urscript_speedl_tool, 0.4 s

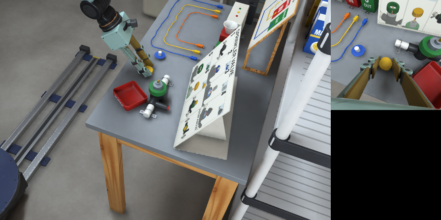R -17 1052 1076, 56 83 -8, -14 0 -99, 45. Camera 1083, 4 78 63, 100 -6 0

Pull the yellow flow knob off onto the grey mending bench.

speedl(in_tool([-0.006, -0.002, 0.007, 0.00, 0.00, 0.00]), a=5)
rq_move(204)
